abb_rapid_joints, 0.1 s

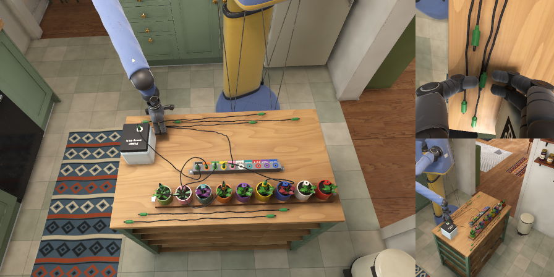R joints 68 92 -102 102 -56 -6 113, 429 -756 900, -1 0 -100, 97 -25 -1, 24, tips 0 -24 158, 15 23 160, -15 23 160. Torso joints 914. Base. Camera 1235 -768 2071, -48 15 -87, 37 93 -4
MoveAbsJ [67.6,92.1,-102.3,102.1,-56.1,-6.1,112.5], vmax, fine, tool0;
g_MoveTo 24.0;
Set_thumb [0.0,-23.8,158.3];
Set_index [15.2,22.6,160.2];
Set_middle [-15.2,22.8,159.7];
Set_torso [913.8];
Set_base [0.0,0.0,0.0];

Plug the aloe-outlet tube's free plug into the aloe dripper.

MoveAbsJ [66.7,91.6,-102.8,101.6,-54.6,-6.3,113.0], vmax, fine, tool0;
g_MoveTo 23.8;
Set_thumb [0.0,-23.6,158.3];
Set_index [15.2,22.7,159.6];
Set_middle [-15.2,23.3,160.5];
